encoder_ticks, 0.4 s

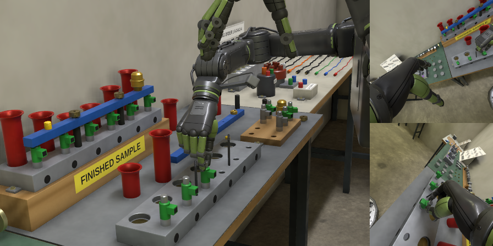R joints 83 18 -88 99 85 -51 -1, 414 102 98, -1 4 -100, 16 99 4, 5, tips 15 32 124, 16 61 125, 7 43 67, -10 41 60, -22 40 54. L joints 123 85 -58 118 104 -114 36, 282 383 396, 0 0 -100, -100 0 0, 96, tips 15 12 123, 21 -106 124, 4 -106 125, -13 -107 122, -28 -104 102. Torso joints 416. Base. Camera 198 1099 519, 24 -92 -30, -97 -24 -4
2993,2255,1045,3172,3014,1464,2040,5,15,32,124,16,61,125,7,43,67,-10,41,60,-22,40,54,3444,3020,1386,3393,3226,748,2453,96,15,12,123,21,-106,124,4,-106,125,-13,-107,122,-28,-104,102,416,0,0,2048

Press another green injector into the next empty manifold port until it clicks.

2992,2255,1044,3173,3013,1464,2041,17,15,26,124,15,69,125,6,44,71,-10,41,63,-22,40,57,3444,3021,1387,3394,3226,748,2453,96,15,12,123,21,-106,124,4,-106,125,-13,-107,122,-28,-104,102,416,0,0,2048
